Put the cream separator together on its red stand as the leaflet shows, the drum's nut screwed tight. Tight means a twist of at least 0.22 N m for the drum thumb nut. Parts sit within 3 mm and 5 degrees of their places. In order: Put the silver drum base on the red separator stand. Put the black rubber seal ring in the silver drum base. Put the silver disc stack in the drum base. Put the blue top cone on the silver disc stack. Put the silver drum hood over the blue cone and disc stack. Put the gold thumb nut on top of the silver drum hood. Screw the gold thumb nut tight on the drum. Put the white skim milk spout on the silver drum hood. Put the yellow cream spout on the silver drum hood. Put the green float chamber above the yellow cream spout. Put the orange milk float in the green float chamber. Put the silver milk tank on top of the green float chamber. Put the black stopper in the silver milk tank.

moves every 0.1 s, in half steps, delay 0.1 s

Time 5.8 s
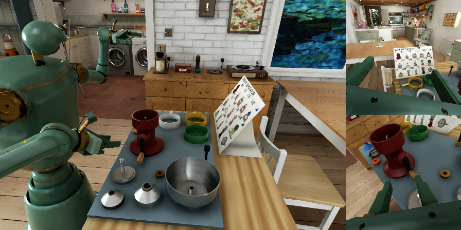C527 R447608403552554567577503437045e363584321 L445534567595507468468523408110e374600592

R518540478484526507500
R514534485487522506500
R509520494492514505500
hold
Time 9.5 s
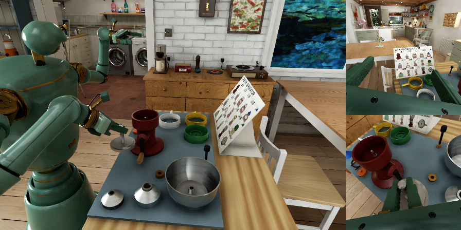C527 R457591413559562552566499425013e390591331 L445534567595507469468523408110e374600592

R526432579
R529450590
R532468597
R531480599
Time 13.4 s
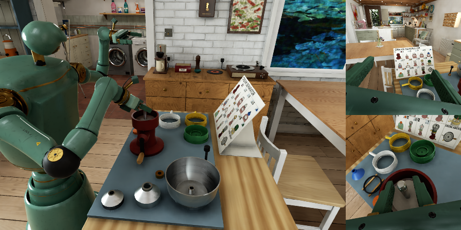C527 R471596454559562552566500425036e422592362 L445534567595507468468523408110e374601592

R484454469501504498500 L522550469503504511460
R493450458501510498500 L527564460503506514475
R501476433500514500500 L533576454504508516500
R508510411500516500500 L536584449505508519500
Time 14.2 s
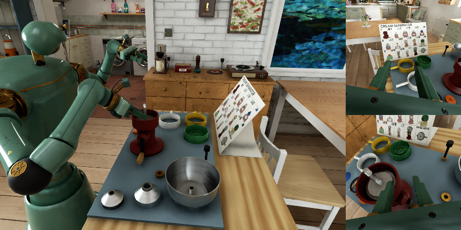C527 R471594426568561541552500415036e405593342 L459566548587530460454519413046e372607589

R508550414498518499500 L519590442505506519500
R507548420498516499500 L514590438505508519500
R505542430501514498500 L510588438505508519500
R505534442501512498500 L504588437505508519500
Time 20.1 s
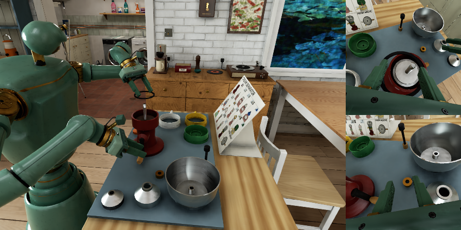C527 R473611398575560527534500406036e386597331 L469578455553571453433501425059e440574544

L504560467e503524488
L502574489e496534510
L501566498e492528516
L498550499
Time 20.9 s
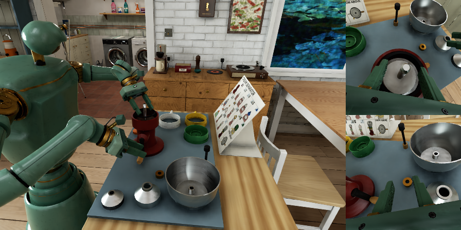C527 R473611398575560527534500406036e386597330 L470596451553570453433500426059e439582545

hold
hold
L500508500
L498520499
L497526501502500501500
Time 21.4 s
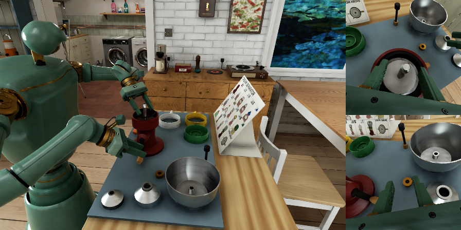C527 R473611398575560527534500406036e386597330 L470598451553570453433500426059e439583545

L499526502
L499524502
L497518501
L498508499
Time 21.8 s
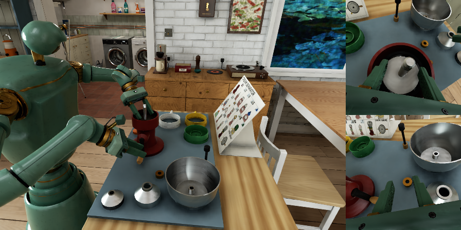C527 R473611398575560527534500406036e386597330 L470603451552571453433500426059e438586545

L500502500
hold
hold
hold
L497500501501500498496
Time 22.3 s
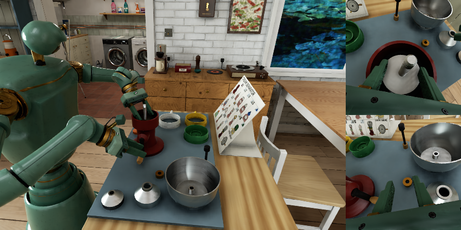C527 R473611398575560527534500406036e386597330 L470604451552571453433500426059e438587545

hold
L500500500
L500500500
hold
hold
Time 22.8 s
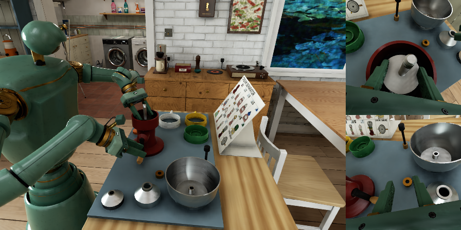C527 R473611398575560527534500406036e386597330 L470604451553571453433501426055e438586545

R485498486499502502540 L500478500500500500504
R467498470498502503540 L500454500
R450498455498502503540 L497430501500498500500
R438500444499504506511 L498418508500498500497
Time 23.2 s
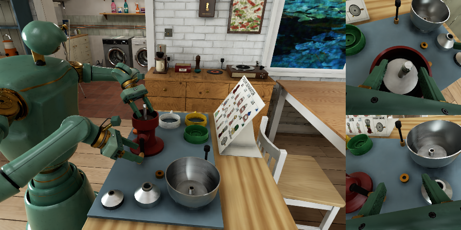C527 R467611392575562526533500406078e378592326 L470595451553571453434501425059e439581544

R429506436498504508500 L501420533498496499500
R425512431496504510500 L503438565498492496500
R431528437496504510500 L501474590496490495500
R444548447498504508500 L502510604496490495500
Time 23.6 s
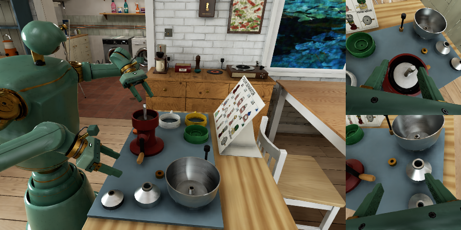C527 R452614378571566522530499405081e357574320 L470583463557569455437501422056e435575554

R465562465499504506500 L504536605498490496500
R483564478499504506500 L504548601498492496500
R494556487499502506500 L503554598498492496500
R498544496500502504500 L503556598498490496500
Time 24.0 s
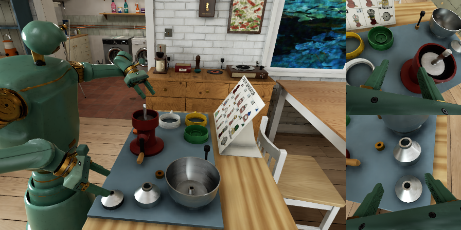C527 R447627372569570520528500404081e353569320 L471592485562566457442501418056e420583574

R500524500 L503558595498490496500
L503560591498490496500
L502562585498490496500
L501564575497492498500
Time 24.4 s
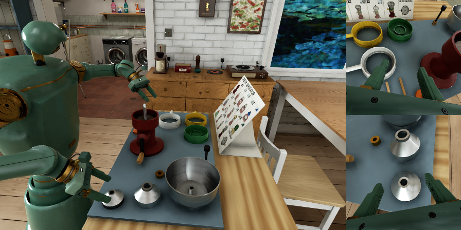C527 R447630372568570519527500404081e354571320 L471605505567563460449500414056e399585588

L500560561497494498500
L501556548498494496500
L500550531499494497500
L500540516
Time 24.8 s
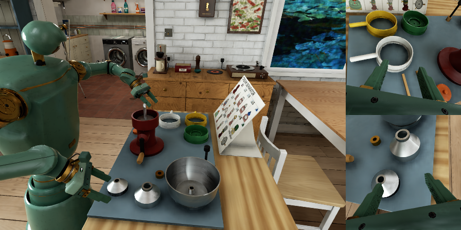C527 R447630372568570519527500404081e354571320 L472618515570561462452500412056e388583593

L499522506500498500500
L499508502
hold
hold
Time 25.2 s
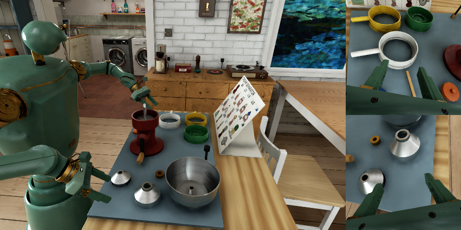C527 R447630372568570519527500404081e354571320 L472621516570561463453500412056e388584593

R499496521498490499500
R500490542500480496500
R502486558503474495500
R501486567503470495500
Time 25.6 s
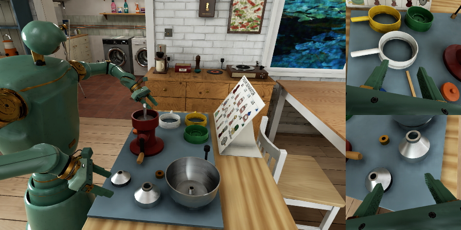C527 R448629380567569528539500408081e356574320 L472621516570561463453500412056e388584593

R502490569501468494500
R503498565502470492500
R503510549503474495500
R505518531502480497500
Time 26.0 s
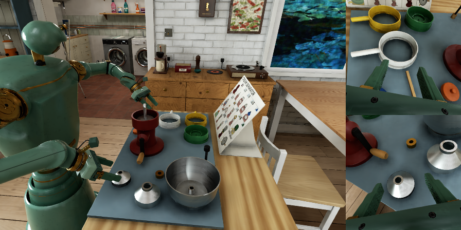C527 R448629393562565543558499418081e361583321 L472621516570561463453500412056e388584593

R502512515502488497500
R500504504
hold
hold
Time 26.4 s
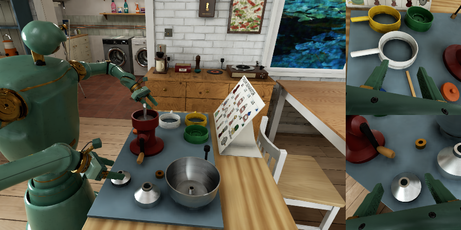C527 R449630395561564547562499422081e362585321 L472621516570561463453500412056e388584593

R509510508501502503500
R516522512
R514534511
R507538507
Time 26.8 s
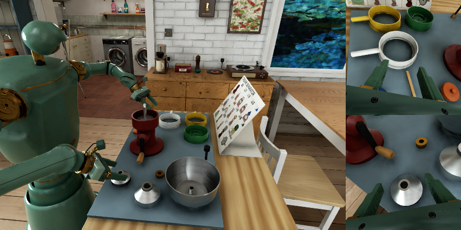C527 R451635397560565547561500421081e365590323 L472621516570561463453500412056e388584593

R502532504
R500522500
R498512499
hold
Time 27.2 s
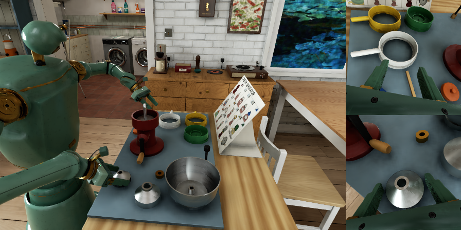C527 R451640397560565547561500421081e365593324 L472621516570561463453500412056e388584593

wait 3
R500498500
hold
R500498500
hold
hold
R500498500500500500481
hold
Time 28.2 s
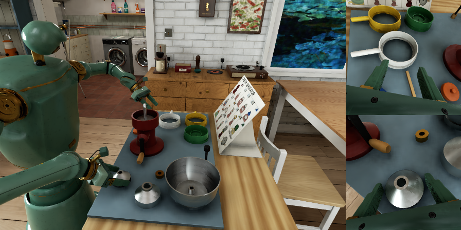C527 R452640397560565547561500421081e365593324 L472621516570561463453500412056e388584593

hold
hold
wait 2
R497482501
R497464501
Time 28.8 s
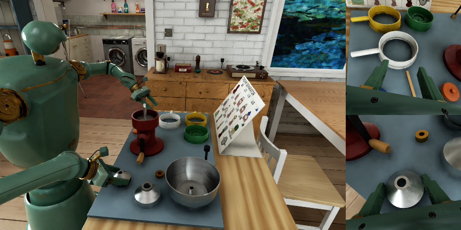C527 R452639397560565547561500421070e365593324 L472621516570561463453500412056e388584593

R498444503
R501432505
R502418513e514476497
R505406519500500500490
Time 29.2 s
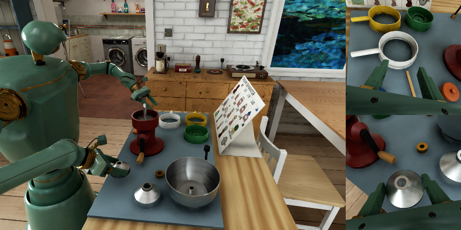C527 R452625399560565547561500421070e367588323 L472621516570561463453500412056e388584593

R507402530
R511406540
R516410550
R518416558
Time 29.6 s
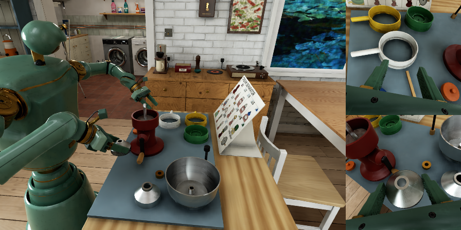C527 R455604407560565546561500421069e380589326 L472621516570561463453500412056e388584593

R522424567
R524432576501498498500
R525440581
R526446584
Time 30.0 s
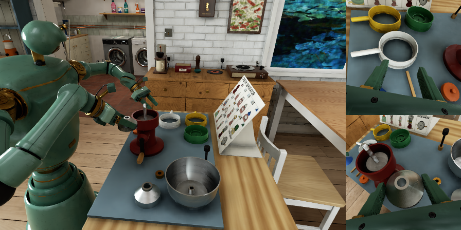C527 R460590423560565547562500421069e402587337 L472621516570561463453500412056e388584593

R527452587
R527456587
R527464582
R522472575
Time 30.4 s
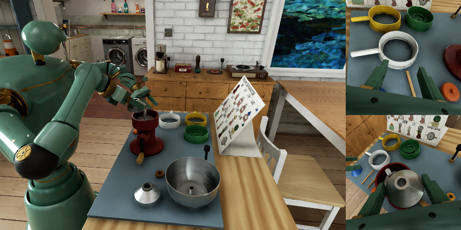C527 R466580441560565547562500421069e419579354 L472621516570561463453500412056e388584593

R520484564
R516496550
R511510532
R505520515
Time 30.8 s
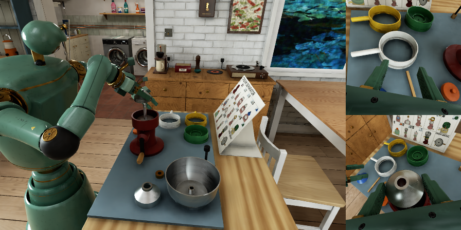C527 R470580453560565547561499421069e425577364 L472621516570561463453500412056e388584593

R501514503502500501500
R498504499
hold
hold
R500504500
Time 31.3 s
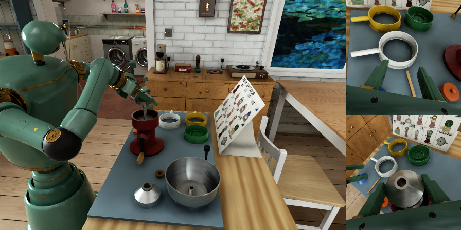C527 R470582453560565547562500421069e425578364 L472621516570561463453500412056e388583593

R500508500498500499500
R500508500
R500508500
R498510499
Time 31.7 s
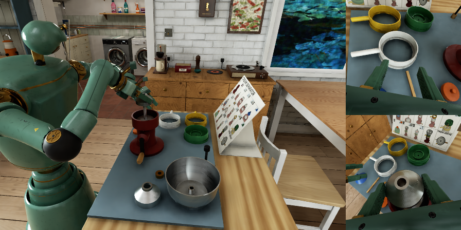C527 R470583453560565547562499421069e425579364 L472621516570561463453500412056e388583593

R498510499
R498514499
R500522500
R500526500
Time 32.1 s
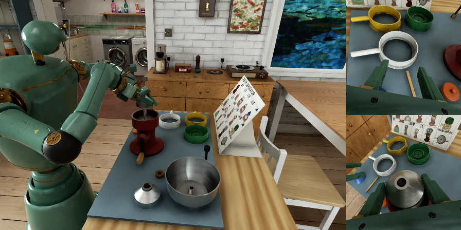C527 R470587453560565547562499421069e424582363 L472621516570561463453500412056e388583593

R498528499
R498528499
R498528499
R500526500
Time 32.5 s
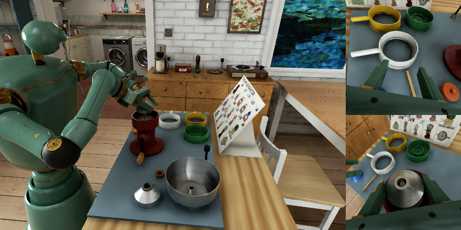C527 R470593453560565547562500421069e423586362 L472621516570561463453500412056e388583593

R500528500
R498528499
R498528499
R500524500
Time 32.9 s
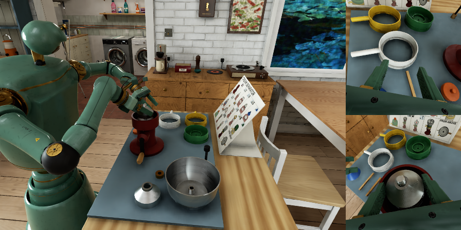C527 R470599453560565547562500421069e422590362 L472621516570561463453500412056e388583593

R500518500
R498510499
hold
hold
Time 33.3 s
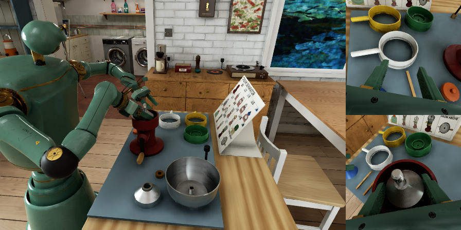C527 R470603453560565547562499421069e421592361 L472621516570561463453500412056e388583593

R500502500500500500514
R500502500500500500507
hold
hold
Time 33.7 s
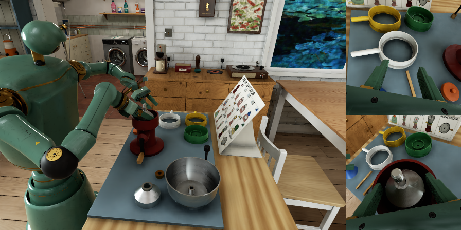C527 R470603453560565547562499421076e421592361 L472621516570561463453500412056e388584593

hold
hold
hold
R497478501 L490500517500500500494
R498454499 L481502535
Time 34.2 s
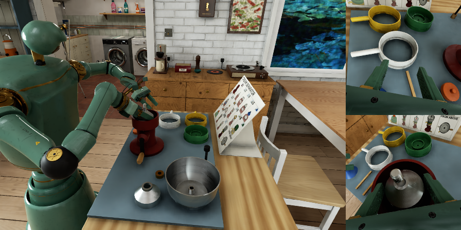C527 R470602453560565547562500421076e422591362 L471621517570561463453499412056e386582594

R498432496500502500500 L471502551
R499420490501506498500 L467504557
R505418468501510498500 L467508557
R512424442501512498500 L471514551502500501500
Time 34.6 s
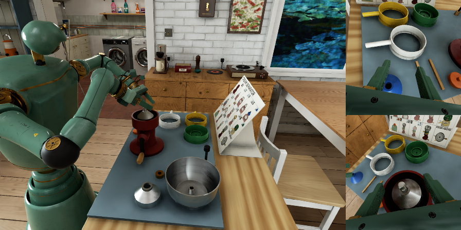C527 R471585450563564545558499419076e424581361 L465622529570561463453500412050e375569597

R516456416501514498500 L483522536
R519492399501514498500 L492524521
R520520395501512498500 L498516508
R518536398501512498500 L499506502
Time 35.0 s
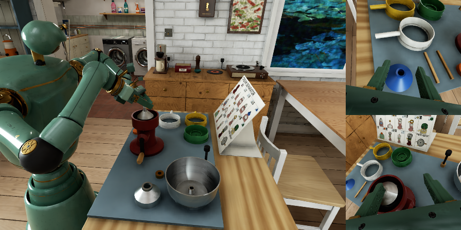C527 R475582430568563539550500413076e415580348 L462627535570561463453500412050e372565597

R517544403501514498500
R519548404499514497500
R518552405499514497500
R517554407501514498500
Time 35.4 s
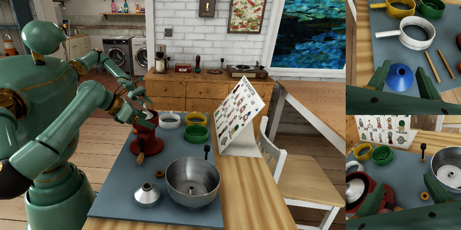C527 R479592409572561532541499409076e401587337 L462627535570561463453500412050e372565597

R517554412501512498500
R515550418501512498500
R512546430501510498500
R509542442500510500500
